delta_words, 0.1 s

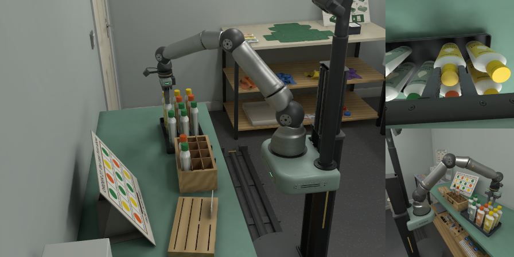R -158 846 1893, 0 100 0, -18 0 98, 28. Base. Camera 1032, -2 47 88, 100 4 0

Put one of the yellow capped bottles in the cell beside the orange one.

R up 29 tipaway 0 close 28
